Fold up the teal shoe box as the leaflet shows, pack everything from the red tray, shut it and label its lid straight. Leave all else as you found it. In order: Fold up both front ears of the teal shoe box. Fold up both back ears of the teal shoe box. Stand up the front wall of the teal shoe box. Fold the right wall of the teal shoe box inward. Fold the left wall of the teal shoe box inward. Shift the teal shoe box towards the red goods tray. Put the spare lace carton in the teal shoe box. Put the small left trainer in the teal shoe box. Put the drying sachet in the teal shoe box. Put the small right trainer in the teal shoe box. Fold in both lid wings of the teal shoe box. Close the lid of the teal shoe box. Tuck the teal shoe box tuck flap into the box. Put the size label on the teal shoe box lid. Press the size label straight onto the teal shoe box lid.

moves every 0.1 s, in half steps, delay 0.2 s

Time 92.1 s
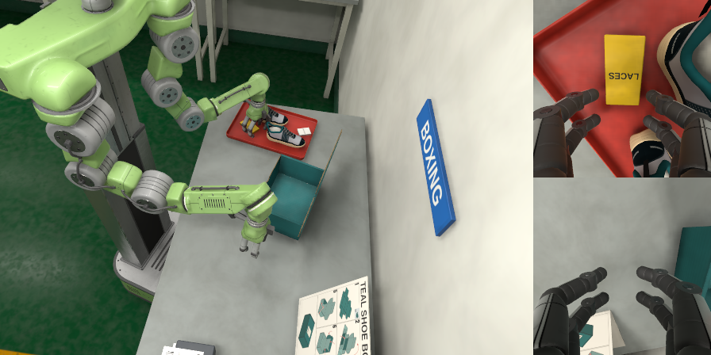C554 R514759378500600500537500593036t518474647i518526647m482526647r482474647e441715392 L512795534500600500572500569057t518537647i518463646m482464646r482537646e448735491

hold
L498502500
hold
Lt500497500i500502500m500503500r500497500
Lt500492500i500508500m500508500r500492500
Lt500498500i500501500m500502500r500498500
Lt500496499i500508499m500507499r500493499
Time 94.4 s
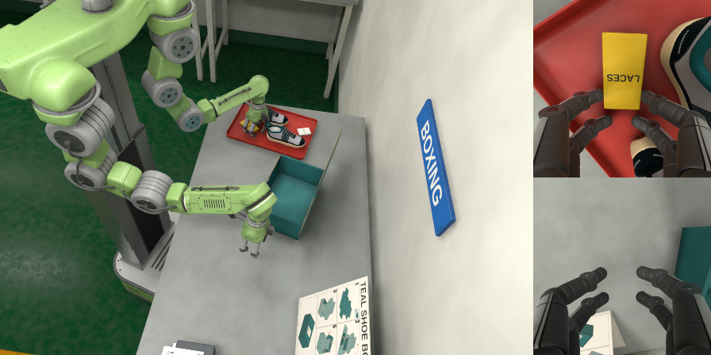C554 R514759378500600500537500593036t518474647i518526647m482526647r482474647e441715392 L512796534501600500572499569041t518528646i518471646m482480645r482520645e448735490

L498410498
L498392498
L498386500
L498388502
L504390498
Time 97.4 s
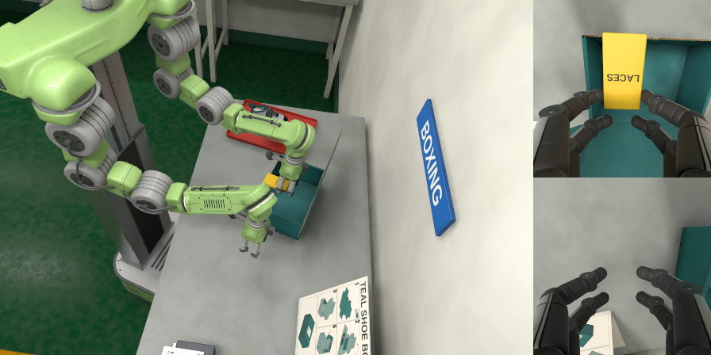C554 R514759378500600500537500593036t518474647i518526647m482526647r482474647e440715393 L541751429501600501537499593041t518528646i518472646m482480645r482520645e477703470

hold
L500500500
L500500502
hold
L498498502
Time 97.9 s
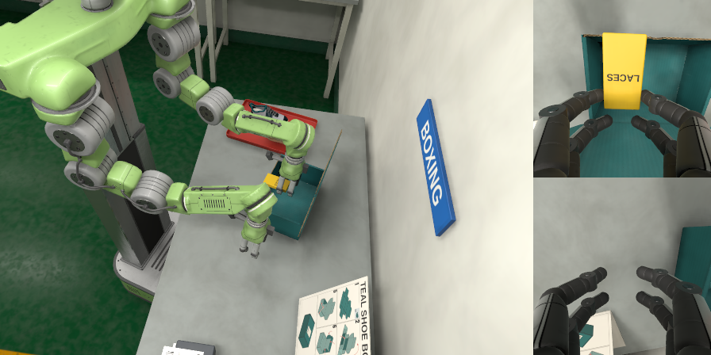C554 R514759378500600500537500593036t518474647i518526647m482526647r482474647e440715392 L541751429501600500537499593041t518528646i518472646m482480645r482520645e477704470

hold
hold
L490512502
L482528506
L484552506
L490572504
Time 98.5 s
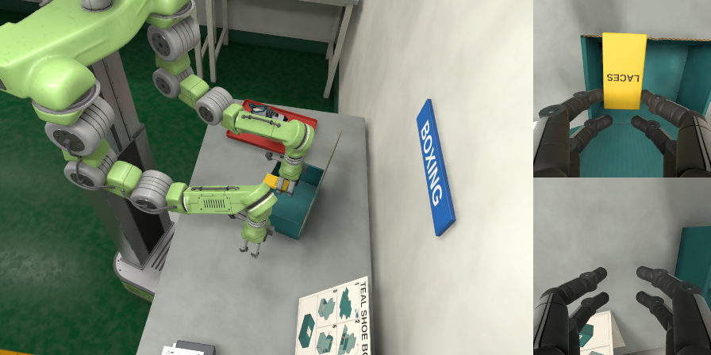C554 R514759378500600500537500593036t518474647i518526647m482526647r482474647e440715392 L540754430501600500537499593041t518528646i518472646m482480645r482520645e475705471

L494586502
L498588500
L500582500
L500572500
L500556500
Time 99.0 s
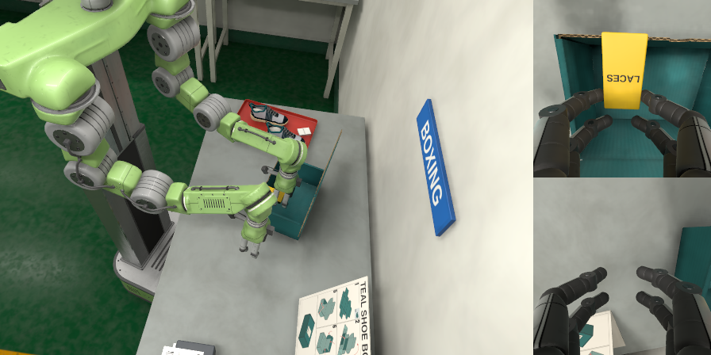C554 R514759378500600500537500593036t518474647i518526647m482526647r482474647e440715392 L539775430501600501537499593041t518528646i518471646m482480645r482520645e474714472

L502540498
L502532500
L502530500
L504530498i500510498
L504530498
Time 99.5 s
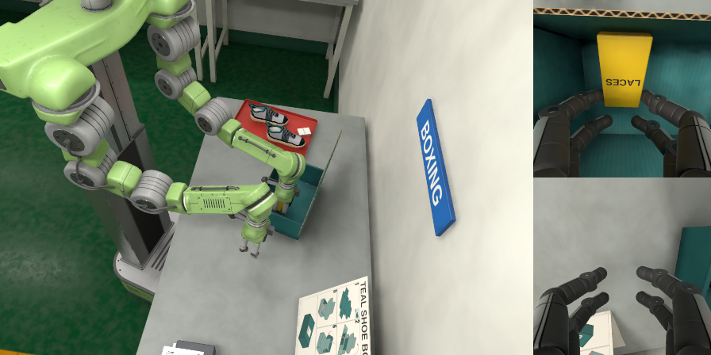C554 R514759378500600500537500593036t518474647i518526647m482526647r482474647e440715392 L540787430501600500537499593041t518528646i518471646m482480645r482520645e475718472

L504528498
L502530500
L502528498
L500524500
L500512500
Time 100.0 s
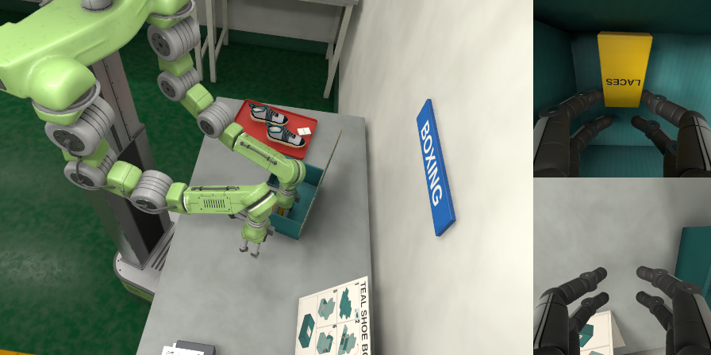C554 R514759378500600500537500593036t518474647i518526647m482526647r482474647e440715392 L541795430501600500537499593040t518528646i518472646m482480645r482520645e476719471

hold
hold
hold
Lt500497500i500505499
Lt500501500i500501500
Li500499500m500499500r500501500
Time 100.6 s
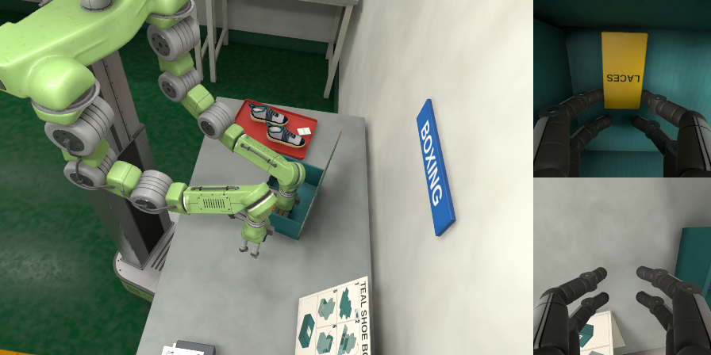C554 R514759378500600500537500593036t518474647i518526647m482526647r482474647e440715392 L541797429501600500537499593040t518528646i518472646m482480645r482520645e477720470

Lt500501500i500498500m500498500r500502500
Lt500501500i500497500m500497500r500503500
Lt500502500i500496500m500496500r500504500
Lt500507500i500492501m500489501r500510501
Lt500507500i500491501m500489502r500510502
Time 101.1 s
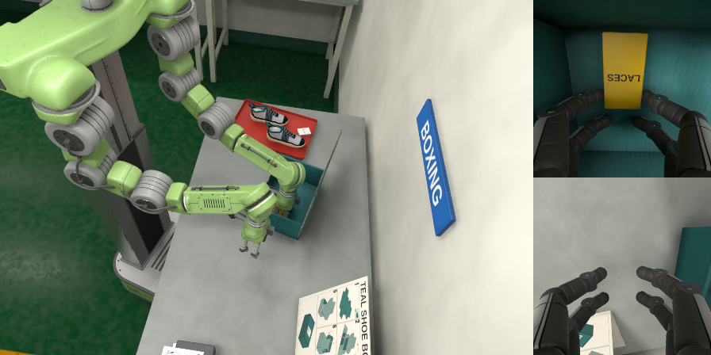C554 R514759378500600500537500593036t518474647i518526647m482526647r482474647e440715392 L542797429501600500537499593044t518530647i518471646m482478645r482522645e477720470

Lt500506500i500491501r500509502
Lt500500499i500491501m500495501
Lt500498500i500492501m500497500r500503500
Lm500497500
hold
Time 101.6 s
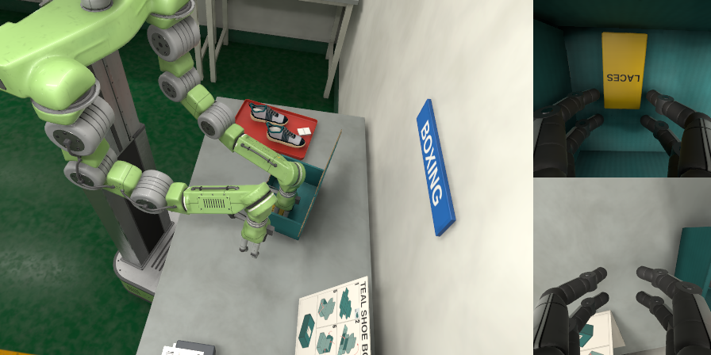C554 R514759378500600500537500593036t518474647i518526647m482526647r482474647e440715392 L542797429501600500537500593057t518536646i518464646m482467646r482533647e477720470

Lt500499500
L498494500
L498478500
L498450498i500501500
L498418498i500504500
L498398502i500505499
L498390502i500505499
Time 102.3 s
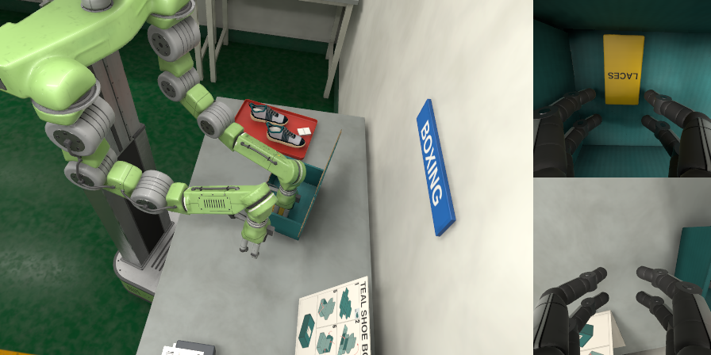C554 R514759378500600500537500593036t518474647i518526647m482526647r482474647e440715392 L541792429501600500537499593059t518535647i518459647m482465646r482534646e476719471

L499406526500500502500i500503500
L500438566496500504500
L501470602492498504500
L501486624492496504500
L501492634492496504500
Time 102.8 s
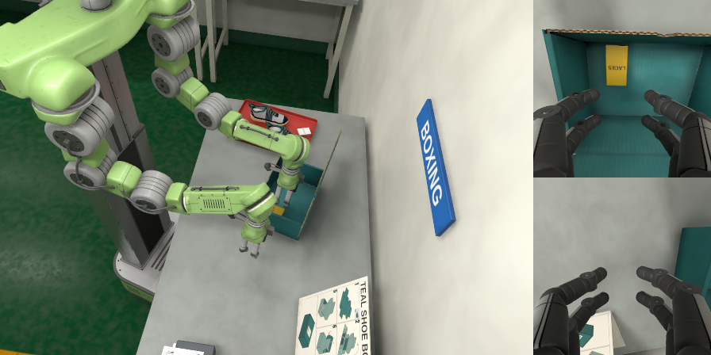C554 R514759378500600500537500593036t518474647i518526647m482526647r482474647e440715392 L541768438500600498537502593054t518535647i518465647m482465646r482534646e472712477

L501496634492496504500
L503496634492496504500
L503496632492498504500
L501496634492498504500
L495496634492496504500
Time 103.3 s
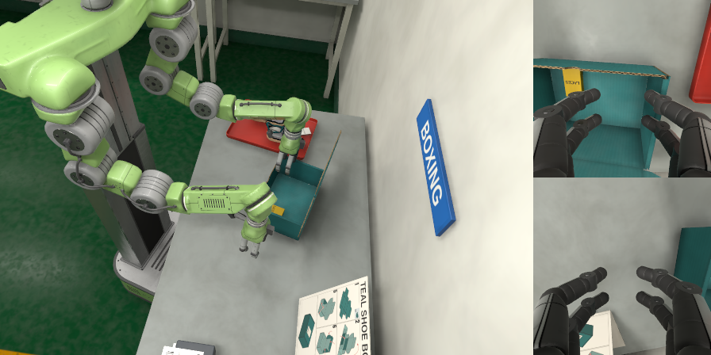C554 R514759378500600500537500593036t518474647i518526647m482526647r482474647e440715392 L542767472497599489533511594054t518535647i518465647m482465646r482534646e468713488

L495496634492496504500
L495498634492496502500
L497506628492498502500
L499514616494498502500e535504545
Re502502500 L500516594496498502500e533506541
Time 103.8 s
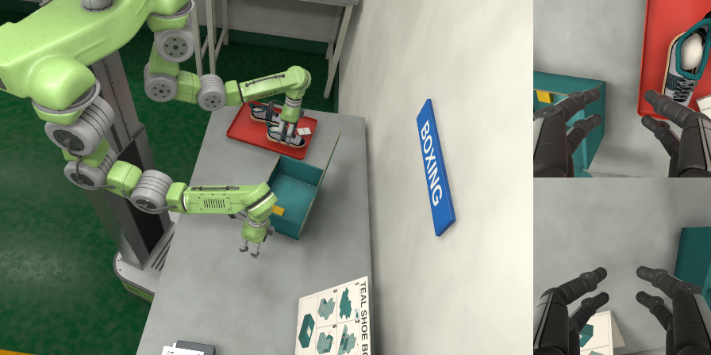C554 R514759378500600500537500593036t518474647i518526647m482526647r482474647e440715392 L542766507495598479530521593054t518535647i518465647m482465646r482534646e472711499

L500514564498498502500
L499506534
L496502512
hold
hold
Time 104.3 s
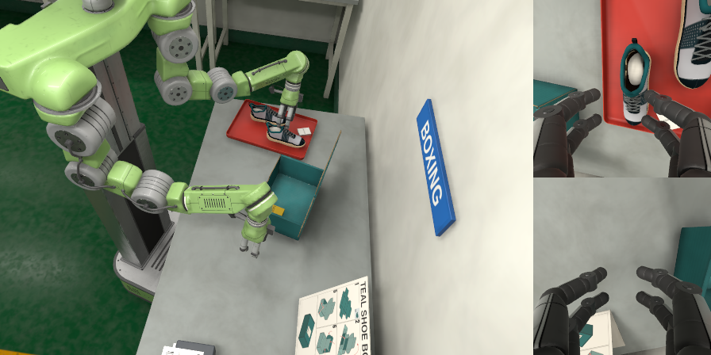C554 R514759379500600500537500593036t518474647i518526647m482526647r482474647e441715392 L542770525493597475529526592054t518535647i518465647m482465646r482534646e477712505

L498498498500500500500
hold
hold
L492504500500496500500t500506500i500495500m500494500r500506500
L488514502500492500500
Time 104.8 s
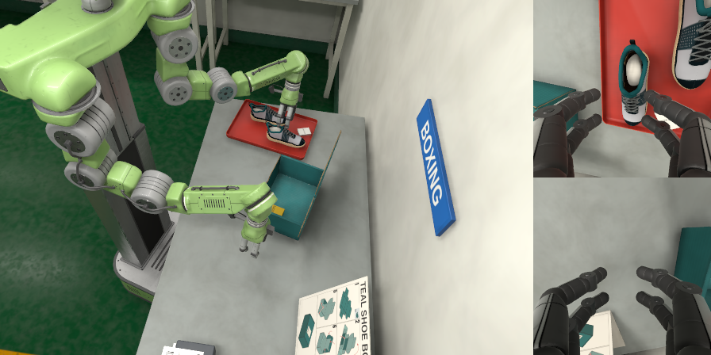C554 R514759378500600500537500593036t518474647i518526647m482526647r482474647e441715392 L542770526493597476529525592054t518535647i518465647m482465646r482534646e477712505

L486534502500492500500i500495500
L490552502500494500500
L494558500
L498554500
L498550498
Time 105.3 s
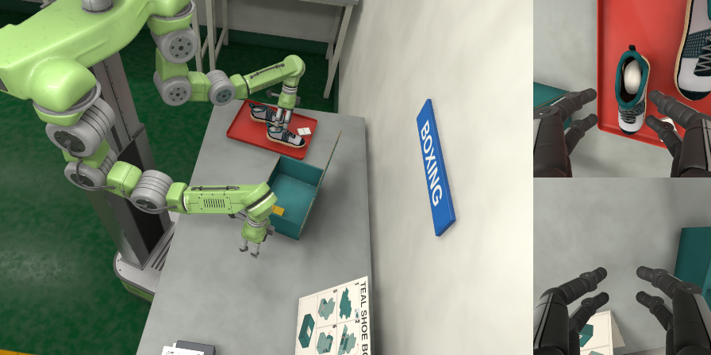C554 R514759378500600500537500593036t518474647i518526647m482526647r482474647e441715392 L540777526494597475524526594064t518540647i518460647m482460646r482540646e476715505

L498544498
L496534498
L496524500
L496514500
hold
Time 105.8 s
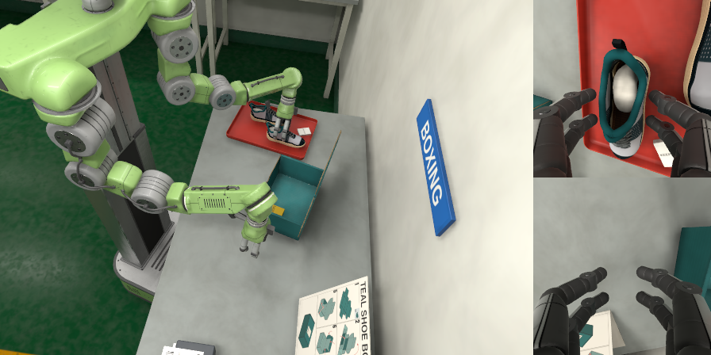C554 R514759378500600500537500593036t518474647i518526647m482526647r482474647e441715392 L540790526494597475524526594064t518540646i518460647m482460646r482540646e476720505

hold
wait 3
L496496498
hold
hold
hold
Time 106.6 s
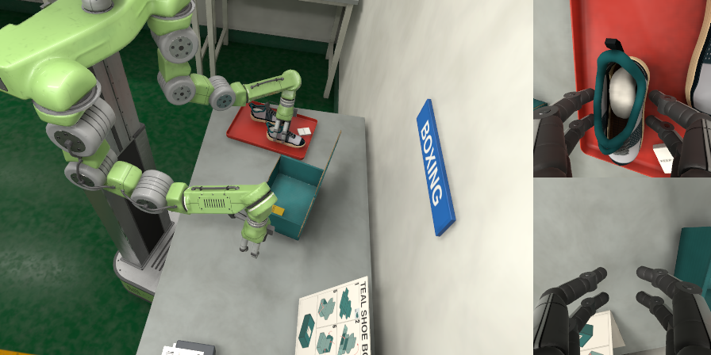C554 R514759378500600500537500593036t518474647i518526647m482526647r482474647e441715392 L539792526494597475524525594064t518540646i518460647m482460646r482540646e476721505

Lt500494500i500506500m500506500r500494500
Lt500489500i500511500m500511500r500489500
Lt500488500i500512500m500512500r500488500
Lt500488500i500512500m500512500r500488500
L498498498t500499500i500502499m500501500r500499500
Lt500495498i500510497m500508498r500493498
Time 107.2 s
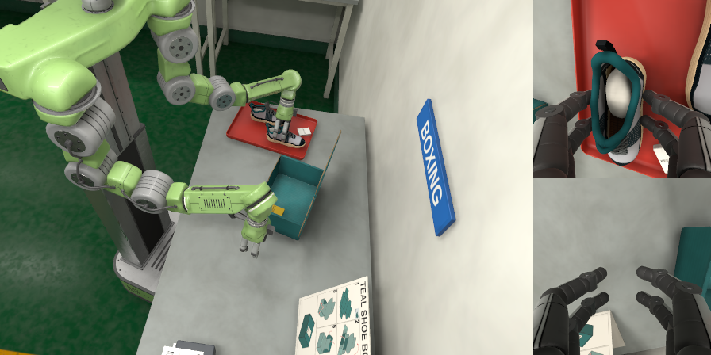C554 R514759378500600500537500593036t518474647i518526647m482526647r482474647e441715392 L539792526494597475524526594049t518532647i518467647m482468647r482532647e476721505

Lt500490497i500517495m500515496r500486496
Lt500486496i500520495m500519495r500481495
Lm500517495
Lm500515496
hold
Li500516496
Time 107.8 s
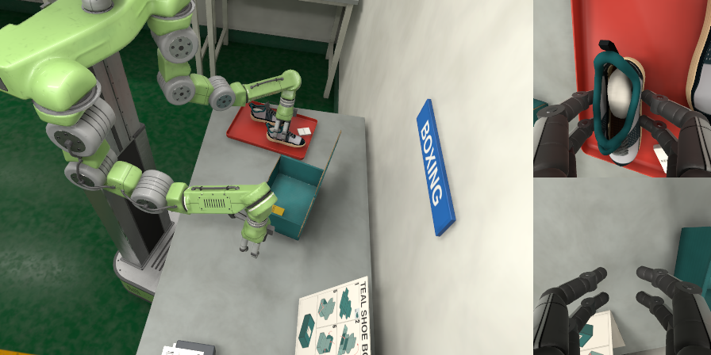C554 R514759378500600500537500593036t518474647i518526647m482526647r482474647e441715392 L539792526494597475524525594043t518530646i518471646m482472646r482529646e476721505

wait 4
L498490500
L498478500
L498456498
L498432498
L498412498
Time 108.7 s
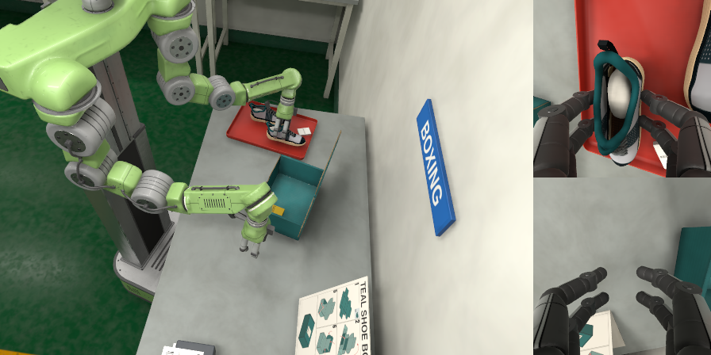C554 R514759378500600500537500593036t518474647i518526647m482526647r482474647e441715392 L539789526494597475524525594042t518529646i518471646m482472646r482529646e475721505

L498400498
L497404480500516500500
L499418450500542500500
L500444420498564500500
L503468396498580502500e511470466
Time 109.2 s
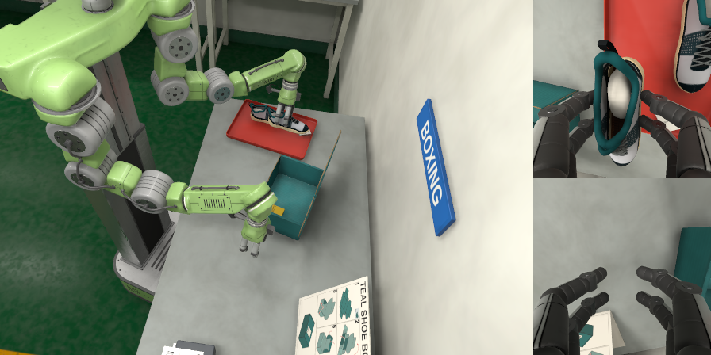C554 R514759378500600500537500593036t518474647i518526647m482526647r482474647e441715392 L539767523493597477531524592042t518529646i518471646m482472646r482529646e475712504

R498500498 L501488384500588502500e511476460
L501496378500590500500
L499502378498588500500
L501502376498588500500
L501502378498586500500
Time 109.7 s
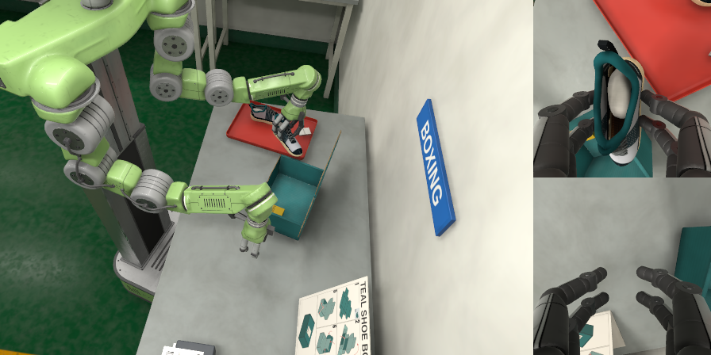C554 R514759378500600500537500593036t518474647i518526647m482526647r482474647e440714392 L540761492477597490589525539042t518529646i518471646m482472646r482529646e477706492

L499504378498584500500
L499502384498574500500
L497502396498556500500
L498500418498534500500
L499500446498520500500
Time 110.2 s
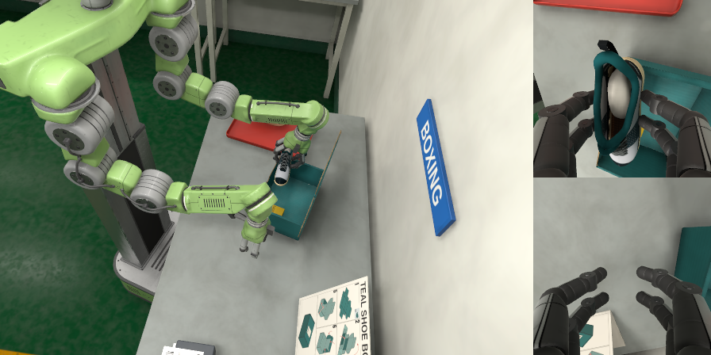C554 R514759378500600500537500593036t518474647i518526647m482526647r482474647e440714393 L541762465475597506594526477042t518529646i518471646m482472646r482529646e481707482

L499498472
L498498490498502498500
hold
hold
hold
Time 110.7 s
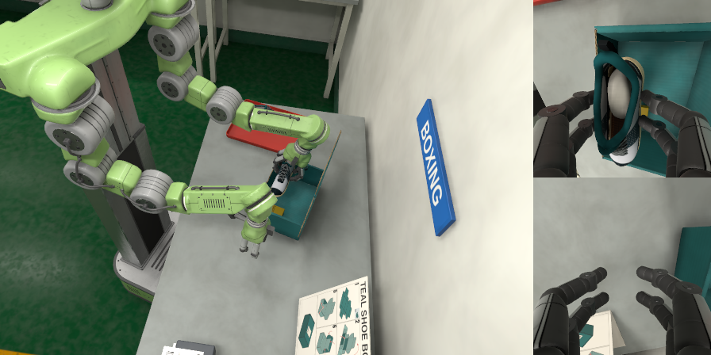C554 R514759378500600500537500593036t518474647i518526647m482526647r482474647e440714393 L541763454476597509590525464042t518529646i518471646m482472646r482529646e483707476

hold
hold
L498498502
hold
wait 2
L498512500
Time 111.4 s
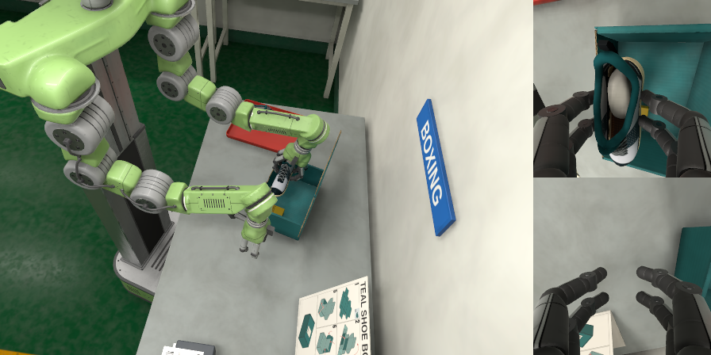C554 R514759378500600500537500593036t518474647i518526647m482526647r482474647e440714393 L541763455476597508590525464042t518529646i518471646m482472646r482529646e483708476

L498528498e502510498
L498550498e502518498
L498568500
L496582502
L498582500
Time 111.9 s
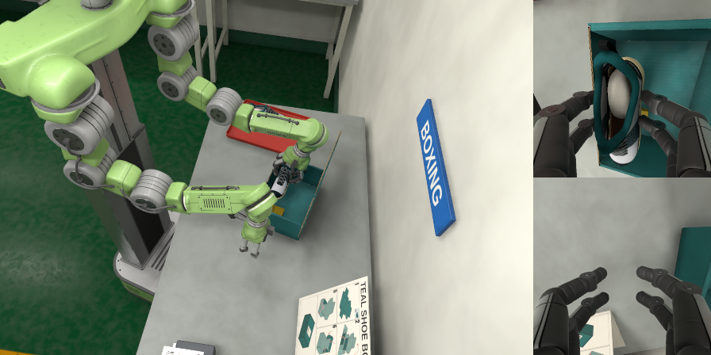C554 R514759378500600500537500593036t518474647i518526647m482526647r482474647e440715392 L541771454476597509590525464042t518529646i518471646m482472646r482529646e483712476

L496570500
L498552500
L498536500
L498524500
L498512500
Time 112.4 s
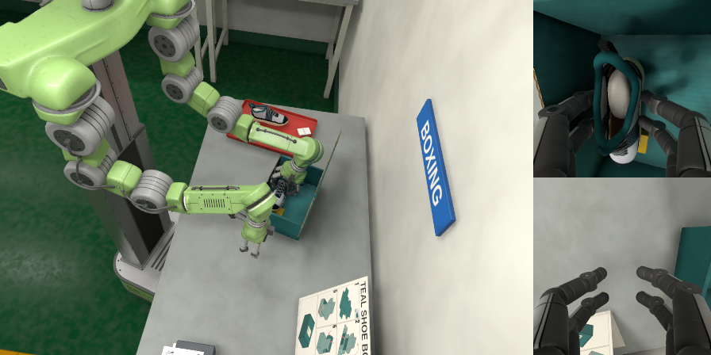C554 R514759378500600500537500593036t518474647i518526647m482526647r482474647e440715392 L541789454476597509590525464042t518529646i518471646m482472646r482529646e484719476

L496506500
L496504500502500500500
hold
L498498500500500500500
hold
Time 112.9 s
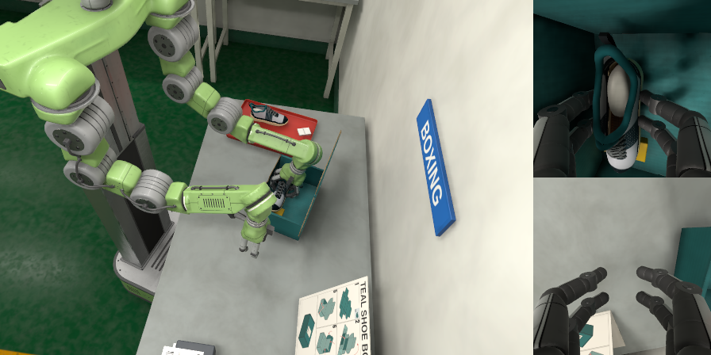C554 R514759378500600500537500593036t518474647i518526647m482526647r482474647e440715392 L541791455477597508590525464041t518528646i518470646m482472645r482528645e484720476

hold
hold
L498498500500500500500
hold
hold
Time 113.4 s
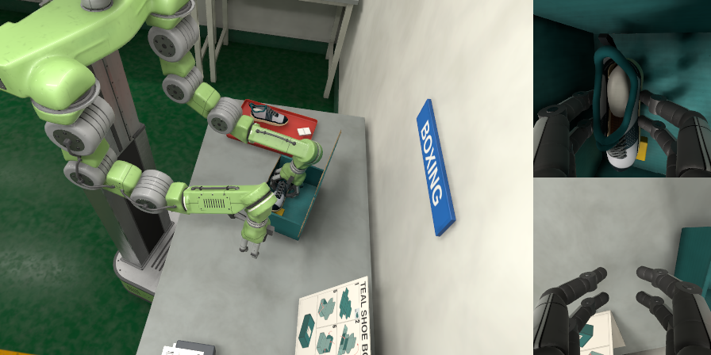C554 R514759378500600500537500593036t518474647i518526647m482526647r482474647e440715392 L541791455477597507590524463041t518528646i518470646m482472645r482528645e483720476

hold
L498498500500500500500
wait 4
Lt500494499i500510498m500508499r500491498
Lt500499500i500501500m500501500r500499500
Lt500501500i500499500m500499500r500501500
Lt500501500i500499500m500499500r500501500
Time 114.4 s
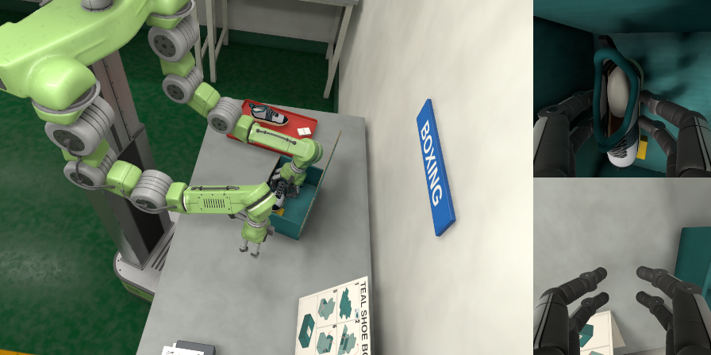C554 R514759378500600500537500593036t518474647i518526647m482526647r482474647e440715392 L541791454476597506590524463042t518528646i518470646m482472645r482528646e483720477

Lt500502500i500499500m500499500r500502500
Lt500502500i500498500m500498500r500502500
Lt500506499i500495499m500494500r500506500
Lt500506500i500494500m500493501r500507501
Li500496500m500495501r500505501
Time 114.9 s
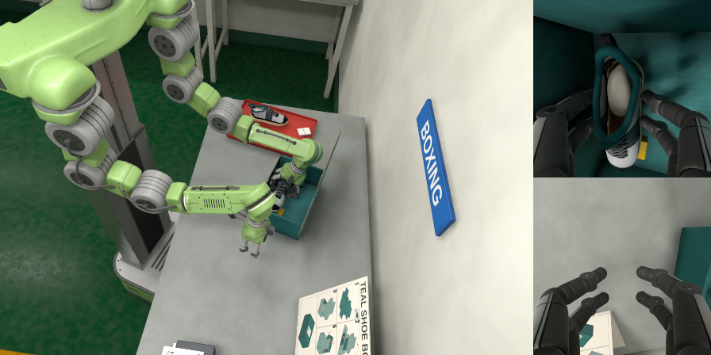C554 R514759378500600500537500593036t518474647i518526647m482526647r482474647e440715392 L541791455476597506590524463048t518531647i518467647m482469646r482531646e483720477

Li500499500m500498501
hold
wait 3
L498494500502500500500
L496484500506500500500
L494460500
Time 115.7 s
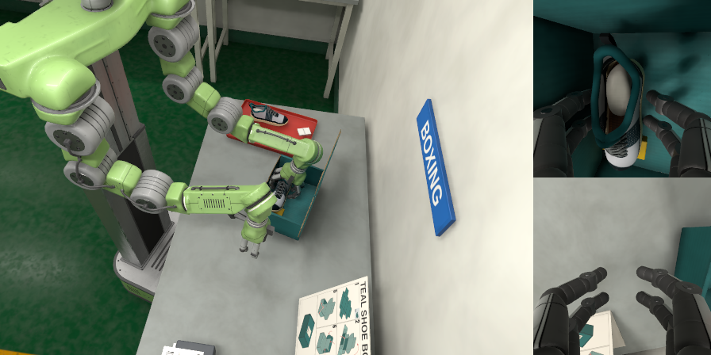C554 R514759378500600500537500593036t518474647i518526647m482526647r482474647e440715392 L541791454476597506590524463058t518537647i518463647m482463647r482537647e483720477

L496428500
L498408504500496500500
L502406518500486500500
L507426546500466498500
L518458586500436494500
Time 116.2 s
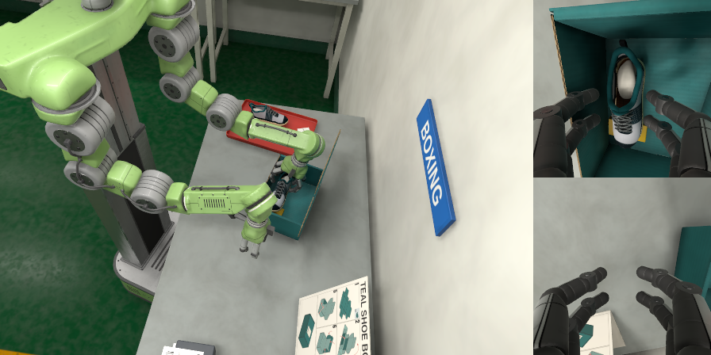C554 R514759378500600500537500593036t518474647i518526647m482526647r482474647e440715392 L541777455477597508590525465058t518537647i518463647m482463647r482537647e482715476

L527484615500414492500
L529494627502406490500
L529494625504406488500
L527494623506406488500
L527494623508406490500
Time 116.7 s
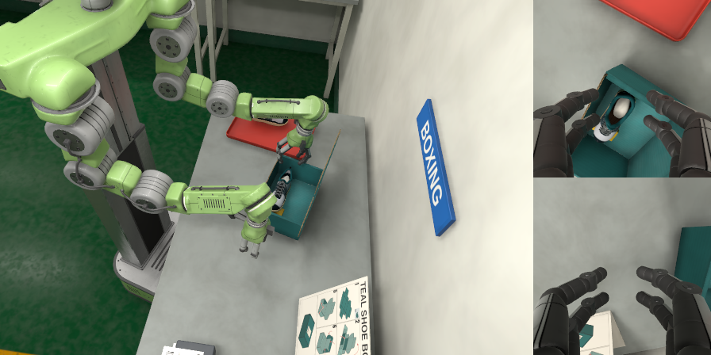C554 R514759378500600500537500593036t518474647i518526647m482526647r482474647e440715392 L547767480483598494594518530058t518537647i518463647m482463647r482537647e480709489

L527494623510404492500
L529496621510406494500
L529502621512406496500
L527508619514408496500
L525512609514414498500
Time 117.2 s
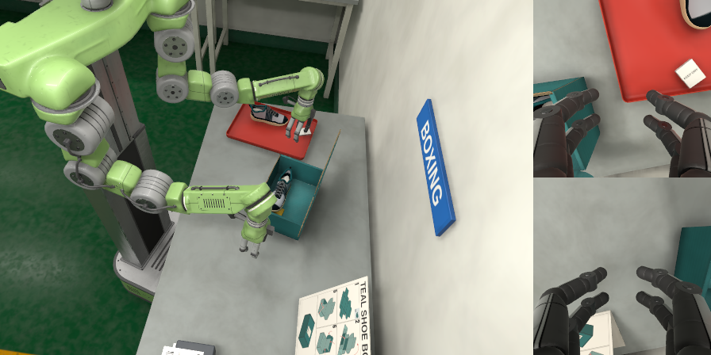C554 R514759378500600500537500593036t518474647i518526647m482526647r482474647e440715392 L554766509496600492546509588058t518537647i518463647m482463647r482537647e482708498

L522514589510428498500
L516510560508450498500
L507504532506472500500
L502500512
L498498500502498500500
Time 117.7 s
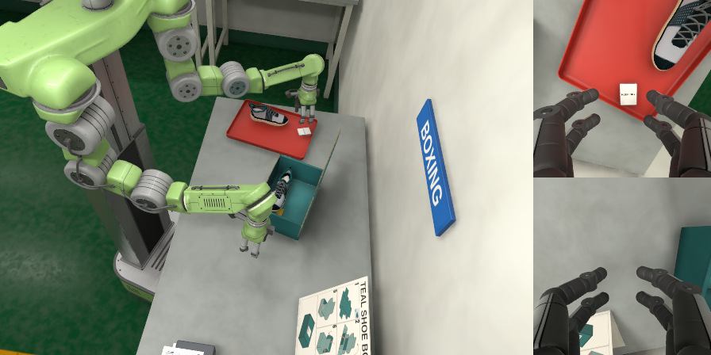C554 R514759379500600500537500593036t518474647i518526647m482526647r482474647e440715392 L561770537500600500476500597058t518537647i518463647m482463647r482537647e489705507

hold
L498498498
L498504500t500499500i500502500m500502500r500498500
L498516500t500495499i500508499m500508499r500492499
L498538500t500499500i500501500m500502500r500498500
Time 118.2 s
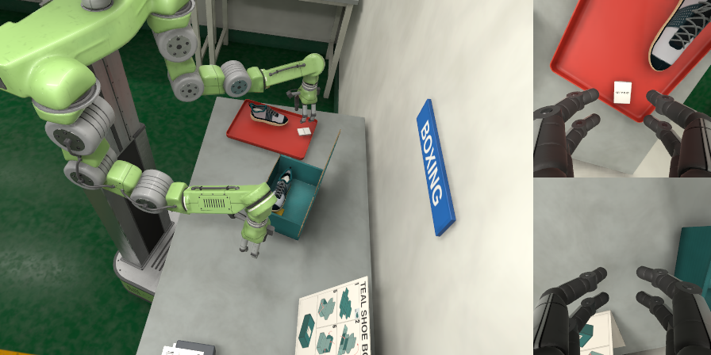C554 R514759378500600500537500593036t518474647i518526647m482526647r482474647e440715392 L561770537500600501473499596058t518537647i518463647m482463647r482537647e490705507

L496564500500502500500t500494500i500508499m500508499r500491499
L496580500500504498500t500500501i500498500m500498500r500502500
L496584500500504498500
L496574502t500502500
L498550500
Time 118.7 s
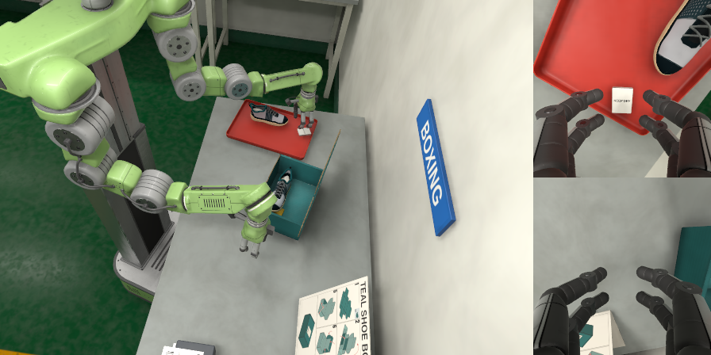C554 R514759378500600500537500593036t518474647i518526647m482526647r482474647e440715392 L561783538500600500475500597047t518532646i518469646m482469646r482530646e490710508

L498532500
L496524498
L496516498
L498506498
hold
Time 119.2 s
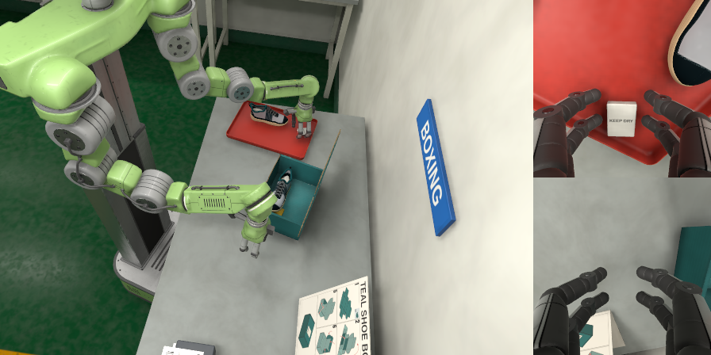C554 R514759378500600500537500593036t518474647i518526647m482526647r482474647e440715392 L561796538500600500476500597052t518534647i518466646m482466646r482534646e492713509

Li500499501
hold
Lt500495500i500504500m500504500r500495500
Lt500489500i500510500m500510500r500490500
Lt500488500i500511500m500511500r500488500
Lt500499500i500502500m500502500r500498500
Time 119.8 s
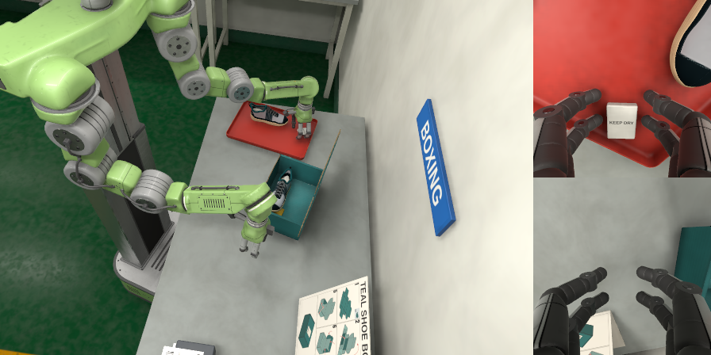C554 R514759378500600500537500593036t518474647i518526647m482526647r482474647e440715392 L561797538501600500476500597049t518532647i518467646m482467646r482533646e492713509

Lt500498500i500504500m500504500r500496500
Lt500498500i500503500m500504500r500496500
L496502498
hold
Lt500498499i500502500m500504499r500496499
